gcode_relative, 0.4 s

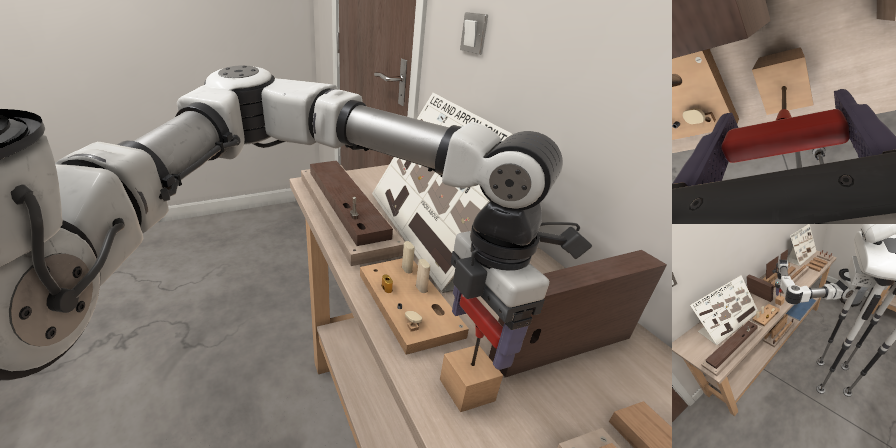R 659 -166 119, 0 1 -100, -43 -90 -1, 83. Base. Camera 274 -323 507, 57 64 -52, 74 -67 -2

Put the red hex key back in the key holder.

G91 G1 X0.0 Y0.3 Z-11.7 A0.0 B0.0 C0.0 S69.6
